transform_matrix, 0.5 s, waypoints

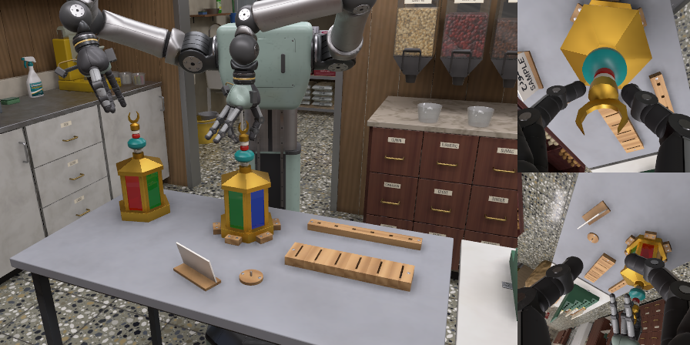R 521 -359 1242, 26 35 -90, -91 -22 -35, 40, tips 0 -30 145, 23 102 129, 0 28 147, -23 103 129. L 404 -35 1129, 3 -3 -100, -66 75 -4, 34, tips 0 26 145, 23 -100 131, 0 -25 146, -23 -101 131. Base. Camera 1613 140 1489, -93 -10 -36, -10 99 -2
right matrix: 0.324 -0.909 0.262 0.521 -0.909 -0.222 0.353 -0.359 -0.263 -0.352 -0.898 1.242; gripper: 0.040; thumb: 0.000 -0.030 0.145; index: 0.023 0.102 0.129; middle: 0.000 0.028 0.147; ring: -0.023 0.103 0.129
left matrix: -0.752 -0.658 0.026 0.404 -0.659 0.752 -0.029 -0.035 0.000 -0.038 -0.999 1.129; gripper: 0.034; thumb: 0.000 0.026 0.145; index: 0.023 -0.100 0.131; middle: 0.000 -0.025 0.146; ring: -0.023 -0.101 0.131
base: 0.000 0.000 0.000

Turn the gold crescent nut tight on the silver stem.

right thumb: 0.000 -0.029 0.145; index: 0.023 0.102 0.130; middle: 0.000 0.029 0.147; ring: -0.023 0.102 0.130
left matrix: -0.820 -0.572 0.022 0.404 -0.572 0.819 -0.037 -0.035 0.003 -0.043 -0.999 1.129; gripper: 0.008; thumb: 0.000 0.019 0.145; index: 0.023 -0.103 0.129; middle: 0.000 -0.018 0.147; ring: -0.023 -0.103 0.130
